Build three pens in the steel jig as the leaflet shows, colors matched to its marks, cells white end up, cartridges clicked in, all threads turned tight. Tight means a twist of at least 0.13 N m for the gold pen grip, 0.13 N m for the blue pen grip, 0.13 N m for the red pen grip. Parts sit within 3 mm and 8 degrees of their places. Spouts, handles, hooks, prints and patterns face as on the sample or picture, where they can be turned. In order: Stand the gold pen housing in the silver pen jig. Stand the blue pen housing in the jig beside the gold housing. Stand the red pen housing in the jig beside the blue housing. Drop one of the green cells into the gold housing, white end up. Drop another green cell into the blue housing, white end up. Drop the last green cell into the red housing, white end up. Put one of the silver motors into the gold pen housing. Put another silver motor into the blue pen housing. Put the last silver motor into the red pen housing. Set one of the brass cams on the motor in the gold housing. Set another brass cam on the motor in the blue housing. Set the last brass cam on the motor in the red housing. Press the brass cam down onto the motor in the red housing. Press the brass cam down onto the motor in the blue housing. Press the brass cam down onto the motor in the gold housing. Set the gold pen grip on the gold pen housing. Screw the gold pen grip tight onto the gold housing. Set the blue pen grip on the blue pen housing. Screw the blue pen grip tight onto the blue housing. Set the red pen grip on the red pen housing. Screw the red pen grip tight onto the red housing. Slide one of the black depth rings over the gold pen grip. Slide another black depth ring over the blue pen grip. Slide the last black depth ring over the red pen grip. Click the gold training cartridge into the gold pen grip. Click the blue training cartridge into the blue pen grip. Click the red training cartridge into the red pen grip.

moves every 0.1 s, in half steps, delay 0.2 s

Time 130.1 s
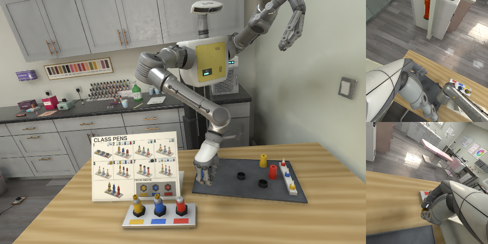C523 R505621383500600500433500426007t517539634i526561635m506562635r489546560e460519437 L563503402433573512447441562104t509510633i525388635m506387635r489387631e592489494

R409480463500486500500t499509497i499496498
R419490466498488501500t499507498i499496499m500497499
R445506477498492501500t499506498i499497499m500498499
R472518489t499506498
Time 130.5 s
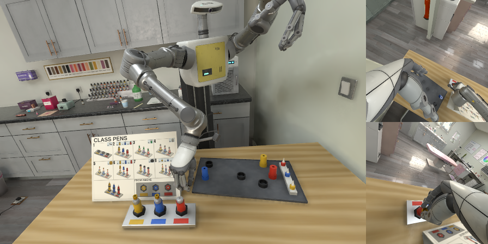C523 R484618374500600500441500419007t517539634i526562635m507563635r489546560e447515442 L562502402433573512447441562104t509510633i525388635m506387635r489387631e592489494

R492514499t499505498m500497499r500500501
Rt499505499
Rt499507498
Rt499510497i499495498m500496498
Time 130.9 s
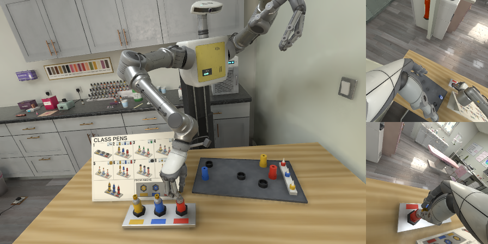C523 R482621373500600500442500419008t517538634i526562635m507563635r489546561e446517442 L563503401433573512447441561104t509510633i525388635m506387635r489387631e592489494

Rt499508497i499496498r500500499
R500502503497500502500t499507498i499497499
R501506502494502505500t499507498
R502506503494516505500t499512496i499494498m500495498
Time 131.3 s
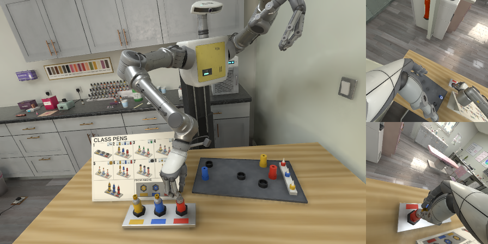C523 R481621373499600499441499419008t517539634i526562635m507562635r489546561e446517442 L563502402433573512447441562104t509510633i525388635m506387635r489387631e592489494

R504504505497530502500t499513496
R502502503498536501500t499512496
R501500502500536500500t499512496
R501502504500524500500t499511497
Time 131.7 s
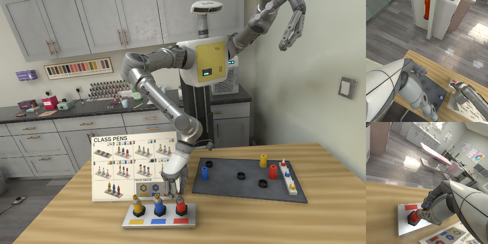C523 R482622373497600497428496430007t517539634i526561635m507562635r489546560e450520440 L563503402433573512447441562104t509510633i525388635m506387635r489387631e592489494

R501502504t499510497
R501502504t499510497
R500504503t498509497i499495499
R500502503t498509497i499496499m500496498
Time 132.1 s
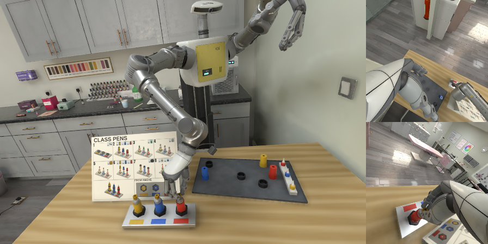C523 R482623373497600497421496439007t517539634i526561635m507562635r489546560e453521439 L563502402433573512447441562104t509510633i525388635m506387635r489387631e592489494

R500498503t498508498
Rt498508498m500497499
Rt498507498
Rt498507498i499497499
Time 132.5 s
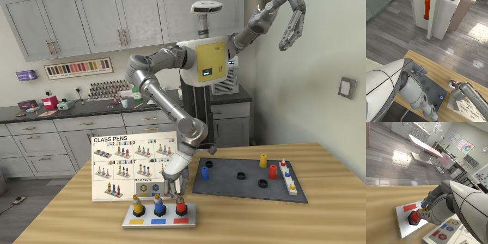C523 R482623373497600497421496439007t517539634i526561635m507562635r489546560e453521439 L563503402433573512447441562104t509510633i525388635m506387635r489387631e592489494

Rt498506498m500498499
Rt498504499i499498500r500500501
Rt499501500i500499500m500499500r500500501
Rt500499500i500500499m500500501r500500499
Ri500501500m500501500r500500499
Ri500501500
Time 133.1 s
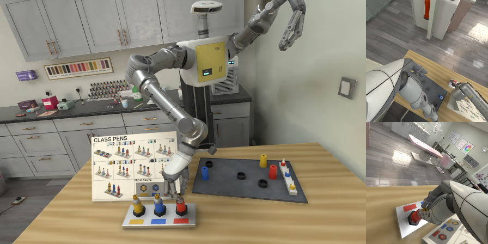C523 R482623373497600497421496438009t516537635i526562636m507563635r489546561e453521439 L563503402433573512447441562104t509510633i525388635m506387635r489387631e592489494

Rt500499500i500501500m500502500
Rt500497500i500503500m500504500
Rt499493500i500508500m500508500r500499503
Rt499491500i500511500m500510500r500498506
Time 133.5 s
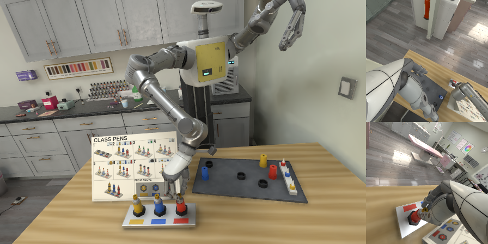C523 R482623373497600498421496438013t516536634i526564635m507565635r489546560e453521439 L563503402433573512447441562104t509510633i525388635m506387635r489387631e592489494

Rm500507500r500498508
Rr500498507
Rr500499505
R501494504
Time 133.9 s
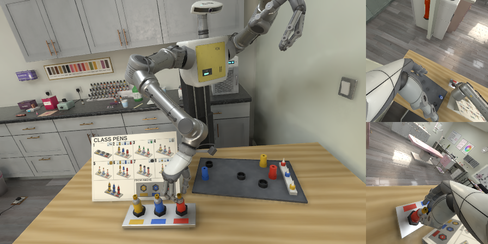C523 R482623373497600498421496438031t515527634i526574635m507575635r489544568e453521439 L563503402433573512447441562104t509510633i525388635m506387635r489387631e592489494

R501486504
R500476503
R501472504
R502474503
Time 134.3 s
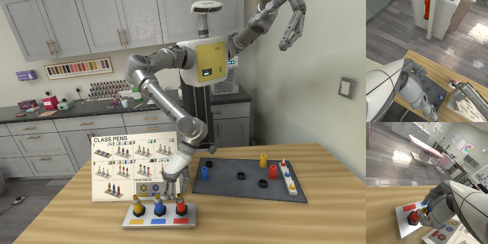C523 R481621373497600498421496438032t515527634i526575635m507575635r489543571e452520440 L563503401433573512447441562104t509510633i525388635m506387635r489387631e592489494

hold
R501492502
hold
hold
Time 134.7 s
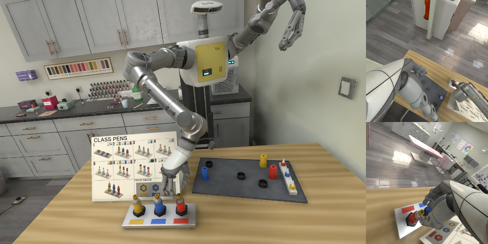C523 R482618373497600498421496438032t515527634i526575635m507575635r489543571e451518440 L563503402433573512447441562104t509510633i525388635m506387635r489387631e592489494

Rt500499500i500502500m500499500
Rt498491501i498511502m499492496
Rt496478501i496524502m498477476
Rt495469500i495531500m499476460
Rt496472498i494525497m502486457
Ri494513497
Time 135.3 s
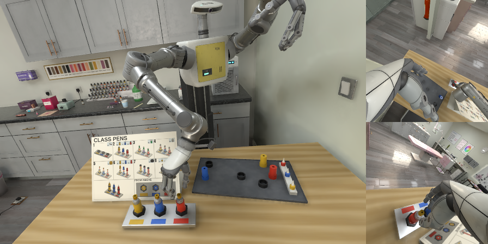C523 R482618373497600498421496438047t512512636i523593638m504557619r489543571e451518440 L563502402433573512447441562104t509510633i525388635m506387635r489387631e592489494

Rm500497489
Rm500498494
hold
Rt501505501i500497501
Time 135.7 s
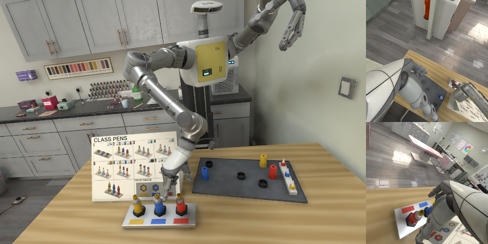C523 R482618373497600498421496438073t509490633i517612634m506547584r489543571e451518440 L563503401433573512447441562104t509510633i525388635m506387635r489387631e592489494

Rt501507501i500495501
Ri500495501
Rt501504500i500495500
Rt501503500i500495500
Rt501503500
Rt501504500i500496500
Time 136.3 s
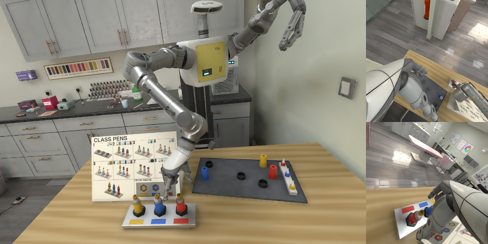C523 R482618373497600498421496438059t510499634i517602636m506547581r489543571e451518440 L563503402433573512447441562104t509510633i525388635m506387635r489387631e592489494

Ri500496500
Rt501503500i500496500
Rt501504500i500496500
Ri500496499
Rt501504499i500496498
Rt501504498i500495496
Rt501504496i499495495
Rt501505495i499495495
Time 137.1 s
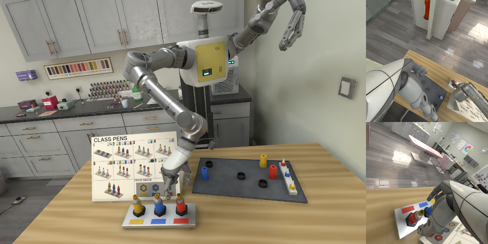C523 R482618373497600498421496438046t512508633i517592633m506547580r489543571e451518440 L563503402433573512447441562104t509510633i525388635m506387635r489387631e592489494

Rt501505495i500496495
Rt501505495i500496495
Rt501504495i500496495
Rt501503496i500495497
Rt501503497i501495499
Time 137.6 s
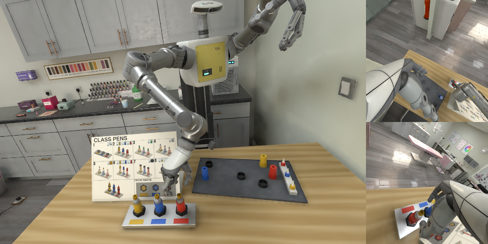C523 R482618373497600498421496438032t514517624i516583624m506547580r489543571e451518440 L563503402433573512447441562104t509510633i525388635m506387635r489387631e592489494

Ri501495500
Rt501503499i501495500
Ri500495500
Rt500504500i500495500
Ri500495500
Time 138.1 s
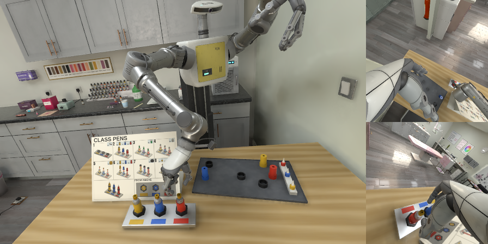C523 R482618373497600498421496438026t515520622i517577624m506547580r489543571e451518440 L563503402433573512447441562104t509510633i525388635m506387635r489387631e592489494

Rt501504500i501495500
Rt501504500i501495500
Rt501505500i501495500
Rt501505500i500495500
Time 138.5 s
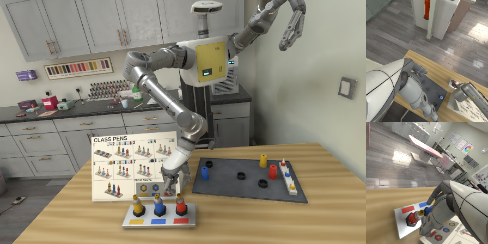C523 R482618373497600498421496438019t515524622i518571624m506547580r489543571e451518440 L563503402433573512447441562104t509510633i525388635m506387635r489387631e592489494

Rt501505500i500495500
Rt501505500i500495500
Rt501504500i501495500
Rt501504500i501494499
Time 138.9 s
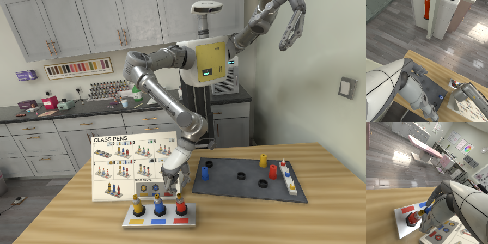C523 R482618373497600498421496438009t516531622i519565624m506547580r489543571e451518440 L563503402433573512447441562104t509510633i525388635m506387635r489387631e592489494

Rt501504500i501494499
Rt501504500i500495500
Rt501504500i500496500
Rt501504500i500497500
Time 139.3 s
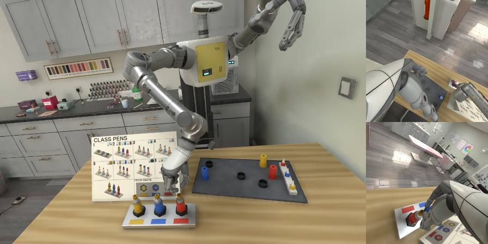C523 R482618373497600498421496438002t517535622i520559624m506547580r489543571e451518440 L563503402433573512447441562104t509510633i525388635m506387635r489387631e592489494

Rt500504501
Rt501504501
Rt501505500i500499500
Rt501506500
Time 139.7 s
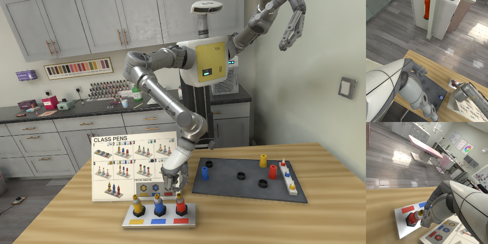C523 R482618373497600498421496438000t518540623i520556624m506547580r489543571e451518440 L563503402433573512447441562104t509510633i525388635m506387635r489387631e592489494

R498498504499500498500t501508497i502492496m500500499
R498500504498500497500t501511495i502488493m500500496r500500497
R498500504498500497500t500504498i500495497
R498500504498500497500t500502499i500497499m500500497r500500497
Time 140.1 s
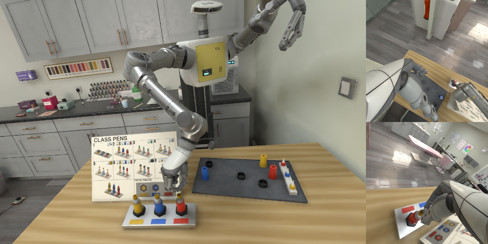C523 R481618373497600497421496438000t519544623i520556624m506547580r489543571e451518440 L563503401433573512447441562104t509510633i525388635m506387635r489387631e592489494

R498500504498500497500i501498499m500500497r500500497
R499500506498500497500m500500497r500501497
R501498504498500497500t500502499
R500498503498500497500r500501499e506500498
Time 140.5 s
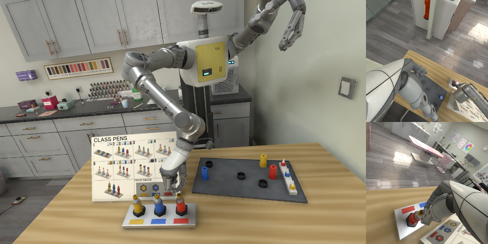C523 R481619373500600496421497438000t518543622i520556624m507547575r489543566e449518441 L563503402433573512447441562104t509510633i525388635m506387635r489387631e592489494

R497498502498500497500
R498498504
R498500504498500497500
R498500504
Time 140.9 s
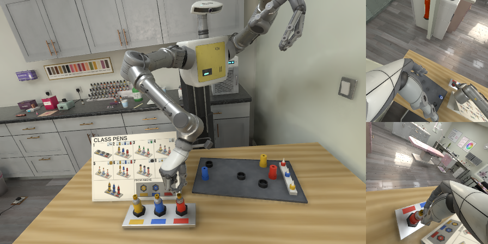C523 R480619373502600494421498438000t518543622i520556624m507547574r489544565e449517441 L563503402433573512447441562104t509510633i525388635m506387635r489387631e592489494

R498500504498500497500i500498499
hold
hold
hold
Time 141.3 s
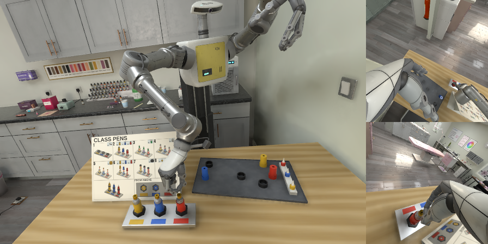C523 R480620373504600493421499438000t518543622i520556624m507547574r489544565e448518441 L563503402433573512447441562104t509510633i525388635m506387635r489387631e592489494

R501508504
R500520503
R500522503
R500516503
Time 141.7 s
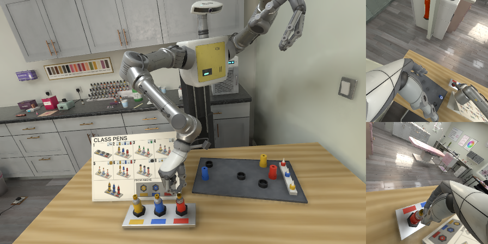C523 R480622373504600493421499438000t518543622i520556624m507547574r489544565e448519441 L563503402433573512447441562104t509510633i525388635m506387635r489387631e592489494

R501512504
R502518506t502512495i502489493r500500501
R502524506t505523488i505480485r500501500
R502530506t506528485i506475481m500501498r500501498
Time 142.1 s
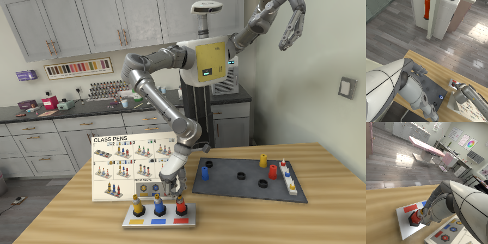C523 R480624373504600492421499438000t519543621i520554622m507547573r489544565e449521441 L563502402433573512447441562104t509510633i525388635m506387635r489387631e592489494

R501536504m500500497
R501538504i506476484m500500497r500501497
R499538506t499496503i499504504m500500509r500498508
R499542506t499498503i499502504
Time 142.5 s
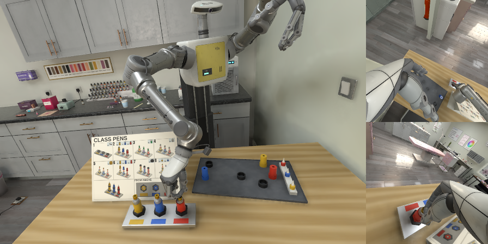C523 R481627373505600492421498439000t519544619i521553620m507547571r489546563e450523440 L563502403433573512447441562104t509510633i525388635m506387635r489387631e592488494

R498544504
R500542503
R499504496500500500500t499498504 L498504494
hold
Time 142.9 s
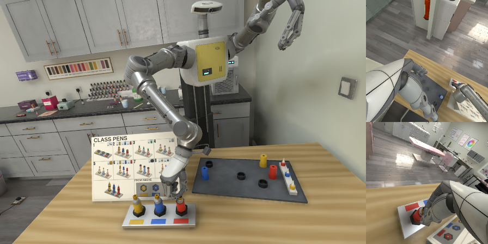C523 R481627373505599491421499439000t519543619i521553619m507547580r489543571e450523440 L563502403432573511447442562104t509510633i525388635m506387635r489387631e591488494

Rt500500502
Rt500502502
hold
Rt500502501
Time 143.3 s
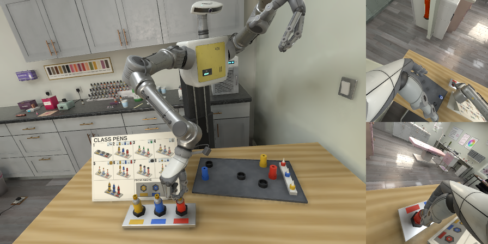C523 R481626372505599491421499439000t518542621i520554622m507547580r489543571e450522441 L563503402433573512447441562104t509510633i525388635m506387635r489387631e591488494

R499508506t501503501
R498506504
R498504504i500501501
R499504506t502508496i502492495m500499498r500500499
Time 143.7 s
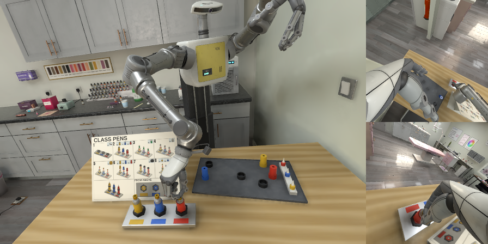C523 R481626372505599491421499439000t518543622i520555623m507548581r489543571e450522441 L563503402433573512447441562104t509510633i525388635m506387635r489387631e591488494

R499502506t504519490i504481487m500500496r500500497
R501500504t506527484i506474479
Ri505475480m500500497r500500497
R501498504t506526486i506476481m500500497r500500497
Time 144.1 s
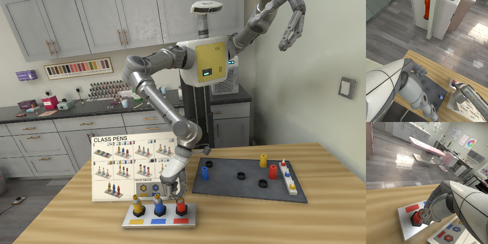C523 R481626372505599491421499439000t519544621i520554622m507547577r489543569e450522441 L563503401433573512447441562104t509510633i525388635m506387635r489387631e592488494

R498488504t503527486m500500497r500500497
R495472504t503527486i506475481m500500497r500500497
R475468507501500502500t503527486m500500497r500501497
R443476511t503527486i506475481m500500497r500501497
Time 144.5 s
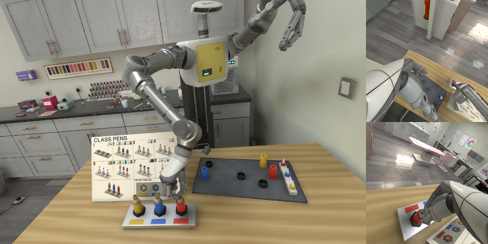C523 R480624372505599491421498439000t519545621i520554622m507548574r489543565e448520441 L563503401433573512447441562104t509510633i525388635m506387635r489387631e592488494

R420486513t503527486m500500497r500501497
R414494513t503527486m500500497r500501498
R430502510501500502500t503527486m500501497r500501498
R456512508t505521489i505480485m500500497r500501497
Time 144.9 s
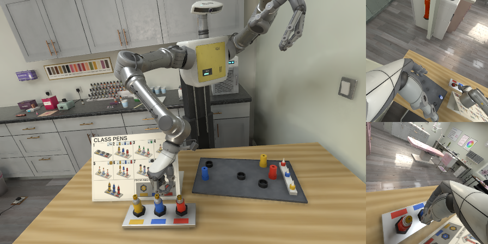C523 R466621374504600492421498439000t519545621i520554622m507548570r489545562e439517446 L562503401433573512447441562104t509510633i525388635m506387635r489387631e592488494

R482516506t503515493i503485490m500501497
R498516504t502509496i502491494m500501497r500501497
R501512504t501503498i502497497m500501497
R499512506t499498500i500502500m500501498r500502499
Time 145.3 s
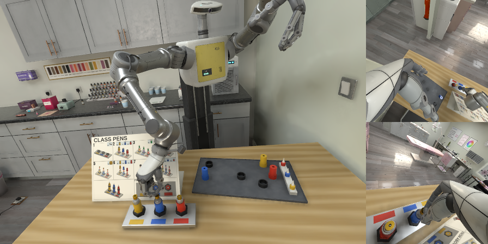C523 R460624374504600492421498438000t519544621i520554622m507549566r489546558e436518447 L563503401433573512447441562104t509510633i525388635m506387635r489387631e592488494

R499518506t502510496i502491494m500499503r500500503
R500522503t504521491i503481488m500499505r500499504
R501528502t506526487i506477484m500499504
R502532503t505526488i505478485m500500501r500500501
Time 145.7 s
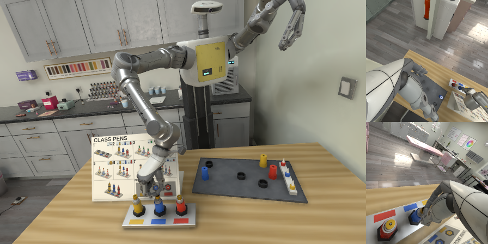C523 R460625375504600492421498439000t519543619i520553619m507548567r489546560e437519447 L563502402433573512447441562104t509510633i525388635m506387635r489387631e592488494

R501536504i505478485
R501538504r500501499
R501534504i505477485
Rt505527489
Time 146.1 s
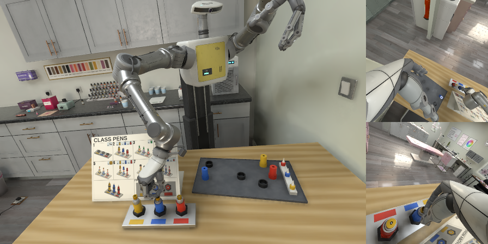C523 R460627375504600491421498439000t519543619i521553619m507548568r489547561e438520446 L563503403432573512447441562104t509510633i525388635m506387635r489387631e591488494

Rt503528489
Rt503528489m500501499
Rt503527488
Rt503527488i505476485
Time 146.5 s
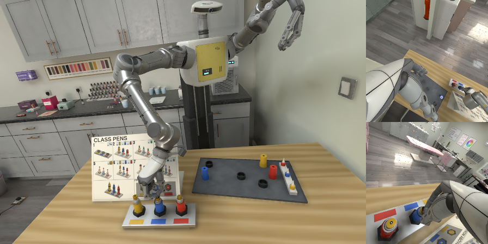C523 R460627375504600491421498439000t519544619i521553620m507549568r489547560e438520446 L563503403432573512447441562104t509510633i525388635m506387635r489387631e591488494

Rt503527488
R500526503t503527488
R500518503t503528488
R498510501t503528488
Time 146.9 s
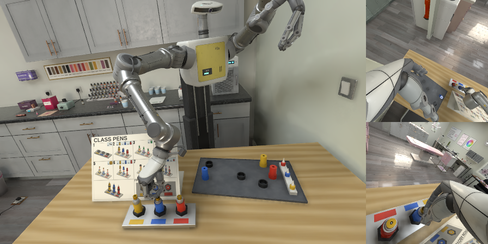C523 R460627375504600492421498439000t519544619i521553620m507549567r489547560e438520446 L563503403433573512447441562104t509510633i525388635m506387635r489387631e591488494

R498502501t503528487
R500488503t503528487i505477483
R498474504t503528486
R476466505t504528485i506476482
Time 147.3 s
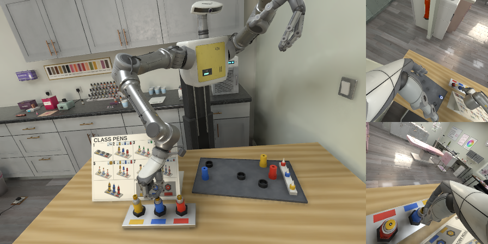C523 R459626374504600493421498439000t519544621i520553622m507549567r489547560e437519447 L563503401433573512447441561104t509510633i525388635m506387635r489387631e591488494

R463474508t504528484i506476481
R476488508t504528484
Rt504528484
Rt504528485
